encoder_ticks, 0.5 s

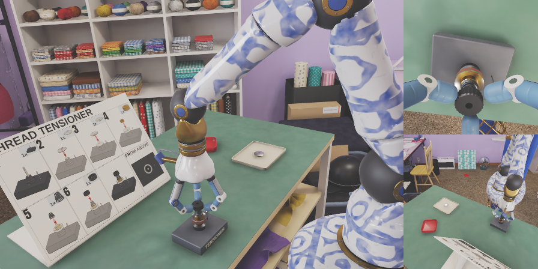R joints -25 17 -18 117 7 48 125, 439 63 82, -1 0 -100, -52 -85 1, 30, tips 0 -23 132, 20 11 132, -20 11 133. Torso joints 504. Base. Camera 125 623 565, 42 -81 -42, -90 -43 -7
1766,2236,1847,3384,2125,2592,3466,30,0,-23,132,20,11,132,-20,11,133,504,0,0,2048

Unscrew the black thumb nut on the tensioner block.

1798,2235,1888,3382,2105,2590,3257,21,0,-21,132,14,8,132,-15,9,133,504,0,0,2048
